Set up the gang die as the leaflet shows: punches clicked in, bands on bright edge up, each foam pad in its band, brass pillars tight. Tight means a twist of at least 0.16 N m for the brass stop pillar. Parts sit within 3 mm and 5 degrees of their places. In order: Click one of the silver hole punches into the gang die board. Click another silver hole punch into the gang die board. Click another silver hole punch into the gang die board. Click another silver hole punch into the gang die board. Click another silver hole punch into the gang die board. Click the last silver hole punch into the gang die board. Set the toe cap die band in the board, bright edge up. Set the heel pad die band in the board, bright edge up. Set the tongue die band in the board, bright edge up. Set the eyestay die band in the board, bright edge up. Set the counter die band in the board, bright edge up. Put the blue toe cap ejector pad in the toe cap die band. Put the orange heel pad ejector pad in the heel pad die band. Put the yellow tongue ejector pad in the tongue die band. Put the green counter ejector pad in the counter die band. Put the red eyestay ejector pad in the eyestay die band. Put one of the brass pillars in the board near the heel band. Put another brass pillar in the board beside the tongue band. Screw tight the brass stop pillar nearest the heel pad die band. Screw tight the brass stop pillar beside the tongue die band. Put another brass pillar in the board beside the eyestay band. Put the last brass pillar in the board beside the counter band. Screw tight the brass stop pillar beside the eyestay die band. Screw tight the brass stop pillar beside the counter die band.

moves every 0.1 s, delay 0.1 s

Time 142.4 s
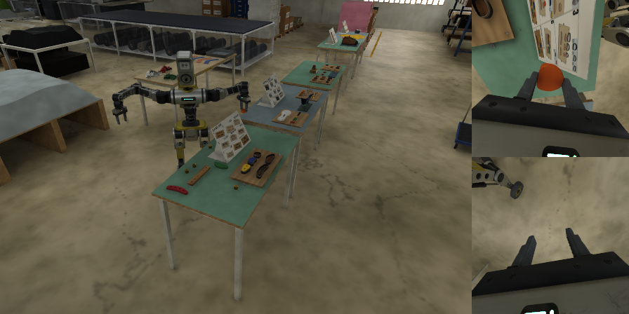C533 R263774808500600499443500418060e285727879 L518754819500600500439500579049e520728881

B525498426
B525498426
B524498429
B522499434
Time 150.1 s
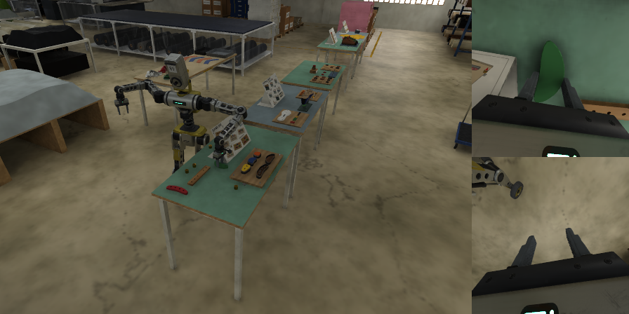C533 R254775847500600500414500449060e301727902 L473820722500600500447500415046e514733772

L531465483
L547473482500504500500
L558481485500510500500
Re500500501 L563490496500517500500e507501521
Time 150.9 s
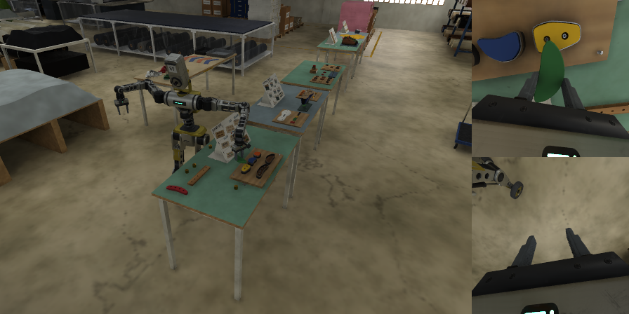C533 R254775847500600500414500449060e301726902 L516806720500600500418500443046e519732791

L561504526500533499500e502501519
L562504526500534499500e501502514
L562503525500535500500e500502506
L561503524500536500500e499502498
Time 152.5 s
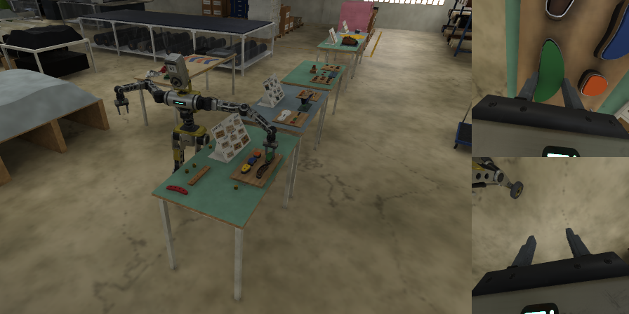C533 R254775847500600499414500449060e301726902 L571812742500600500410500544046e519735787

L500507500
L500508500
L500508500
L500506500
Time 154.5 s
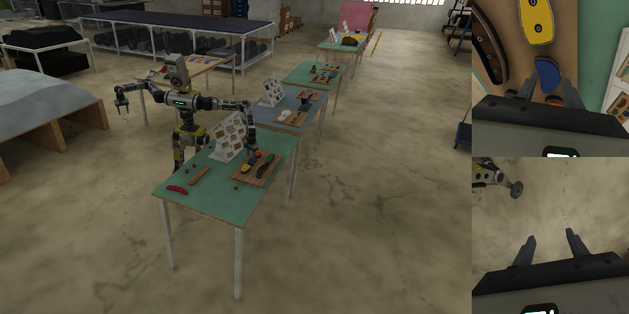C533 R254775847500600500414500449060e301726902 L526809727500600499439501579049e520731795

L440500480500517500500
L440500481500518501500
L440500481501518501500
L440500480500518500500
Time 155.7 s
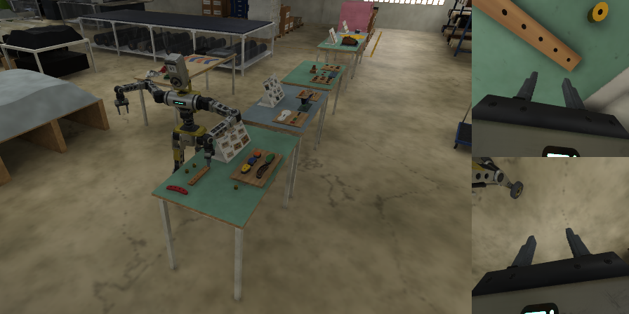C533 R254775847500600500414500449060e301726902 L447809701500600500515500599049e495733746

L466502489500510501500
L482501494500505501500
L494500498
hold
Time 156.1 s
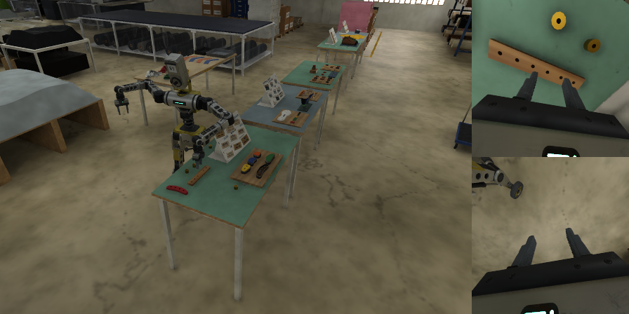C533 R254775847500600500414500449060e301726902 L435810697500600500527500596049e488733741

hold
hold
hold
B508500498
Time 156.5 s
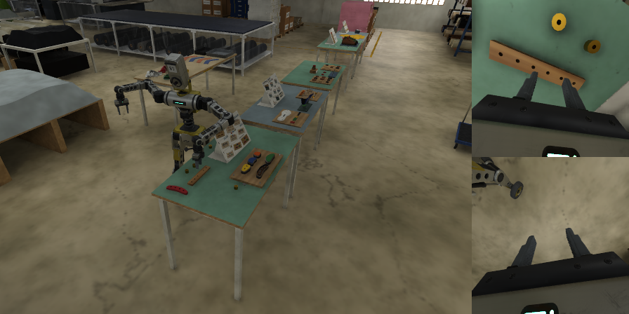C533 R254775847500600499414500449060e301726902 L435810697499600500527500596049e488733741

B521500493
B535500488
B547499484
B555499481
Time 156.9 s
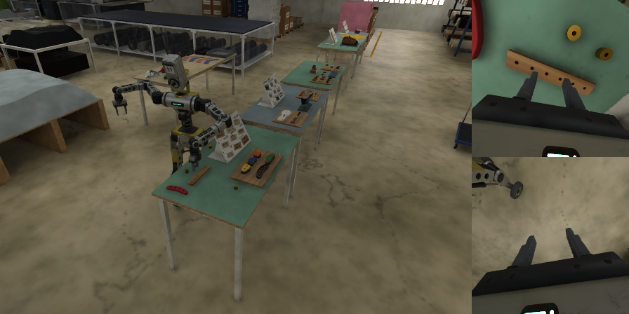C533 R250774839500600499412499452060e299726892 L426810683499600500530500595049e481733726

B559499479
L499500499 B558499480
B553499482
B545499484
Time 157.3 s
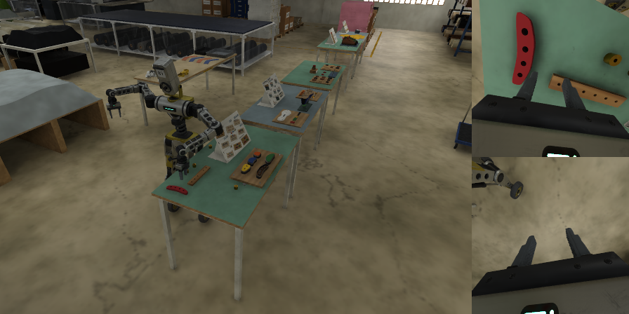C533 R242775824500600500410500457060e294726874 L408810658499600500535500594049e465733697

L501499501 B533499488
B519500493
hold
hold
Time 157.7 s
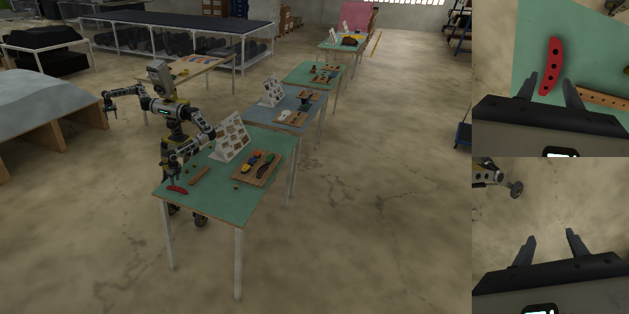C533 R238775819500600500409500459060e292726868 L400810648499600500538500593049e458733686

hold
hold
hold
hold
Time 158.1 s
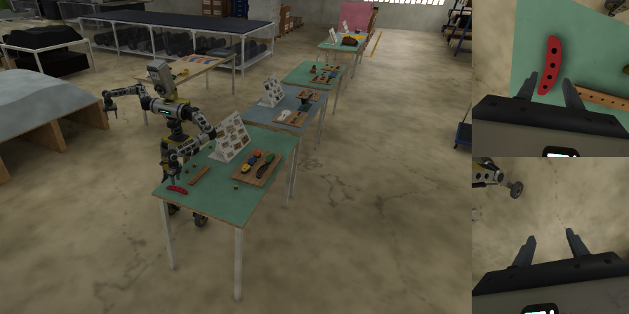C533 R239775819500600500409500459060e292726868 L401810649499600500538500593049e459733687

hold
L501507501
L502514501
L502516501
L502513500
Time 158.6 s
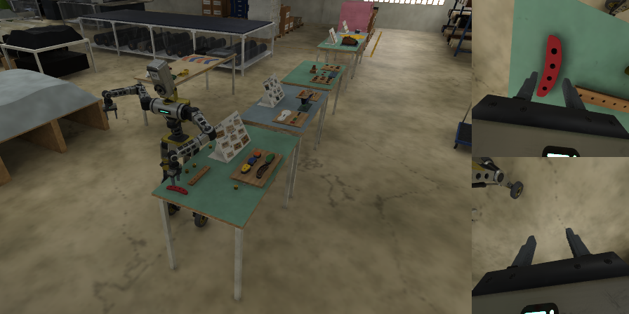C533 R239775819500600500409500459060e292726868 L401813649499600500538500593049e458735687

L501507500
hold
hold
L502510500
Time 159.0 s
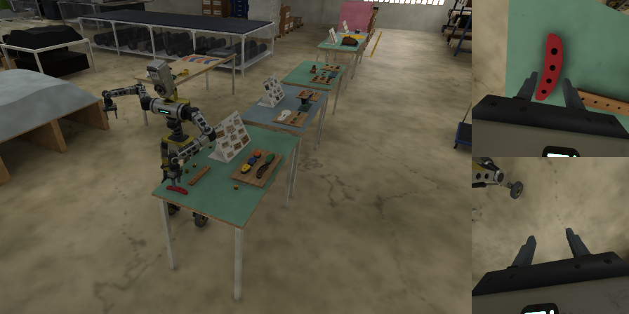C533 R239775819500600499409500459060e292726868 L402816649499600500538500593049e458736687

L503520501500501500500
L503520501
L501514500
L500508500
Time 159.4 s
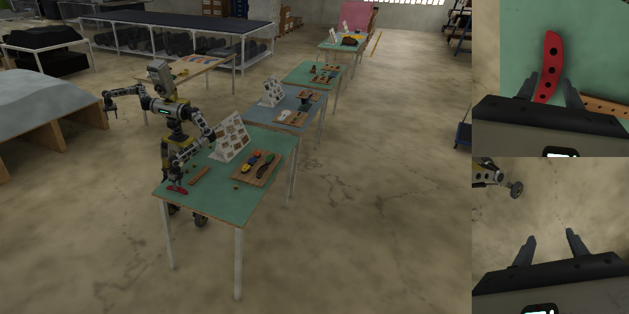C533 R239775819500600500409500459060e292726868 L403823649499600500538500592049e457739686

L500503500500500500482
hold
L500500500
hold
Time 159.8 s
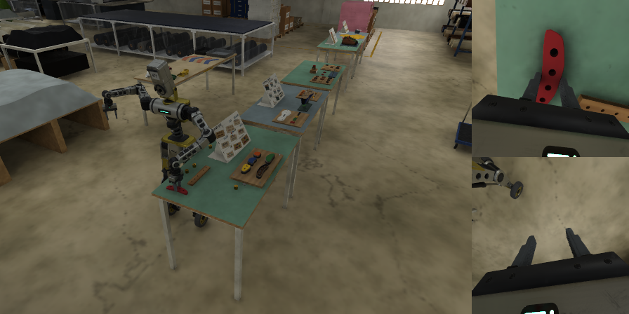C533 R239775819500600500409500459060e292726868 L403824649499600500538500592036e457739686

L500498500
L500486500500500500493
L503472501500499500504
L518468506500494500500
L537472512500489500500
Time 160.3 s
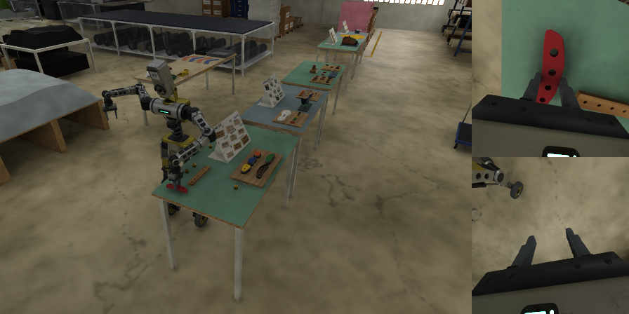C533 R239775819500600500409500459060e292726868 L404816650499600500537500593036e462735689

L551480517500486500500
L557488519500483500500
L559495520501482500500
L560499520501482500500
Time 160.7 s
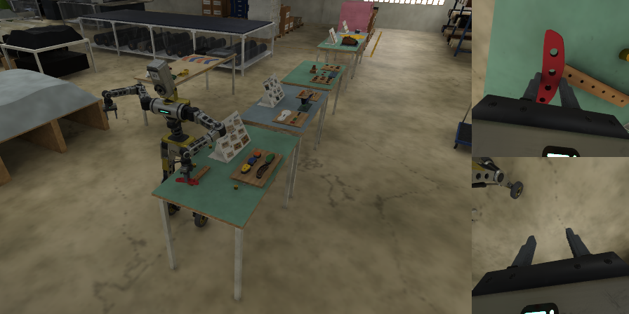C533 R239775819500600499409500459060e292726868 L426809657499600499515501599036e481732705

L561500520500482500500
L561500520500483500500
L560500521501483499500
Re499500500 L560500521501482499500e517500545
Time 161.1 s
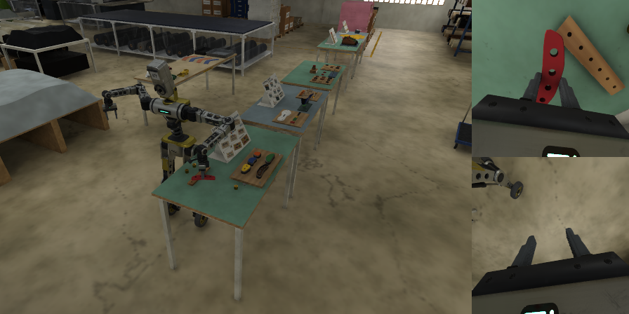C533 R239775819500600499409500459060e292726868 L453809666499600499488500599036e493731725

L560500520500482500500
L560501520500482500500
L561501520500482499500
L561500520500482499500
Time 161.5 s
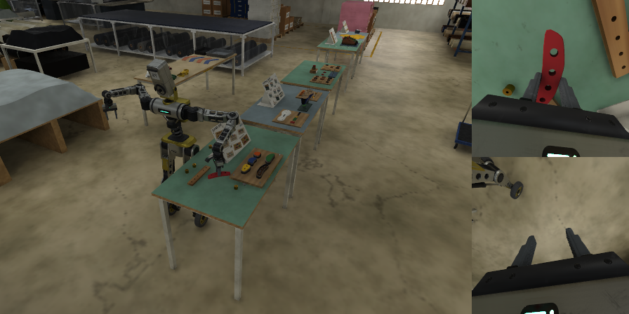C533 R239775819500600499409500459060e292726868 L479809675499600500461500592036e498730743

L561499520500482500500e503500527
L561500520500483500500e502502522
L560500520500483500500e499503518
L560500520500482499500e500503511
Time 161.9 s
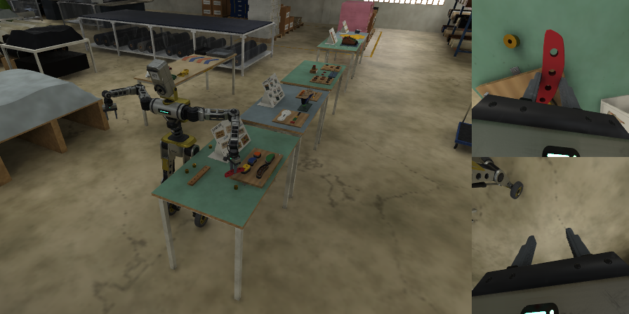C533 R239775819500600499409500459060e292726868 L506809684499600499438500579036e498731753

L561500520500482499500e500503504
L561500520500482499500e500504498
L560500520500483500500e500507491
L557501519500484500500e499509485
